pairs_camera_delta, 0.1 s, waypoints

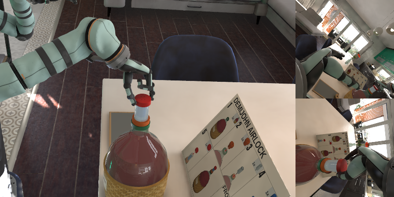R -14 0 903, 15 97 21, 86 -23 46, 25, tips 9 14 104, 11 65 105, 5 38 52. L -295 -333 1206, 56 49 -66, -82 22 -53, 81, tips 13 10 103, 18 -89 104, 3 -89 105. Base. Camera 884, 9 -82 -57

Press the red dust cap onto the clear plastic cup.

R: position x=+1 y=+1 z=-1 rotation rx=+0.0 ry=+0.0 rz=+0.1 grip=+1 thumb thumb_x=+0 thumb_y=-1 thumb_z=+0 index index_x=+0 index_y=+2 index_z=+0 middle middle_x=+0 middle_y=+0 middle_z=+0 | L: position x=+0 y=+0 z=+0 rotation rx=+0.0 ry=+0.1 rz=-0.1 | base forward=+0 left=+0 turn_left=+0.0
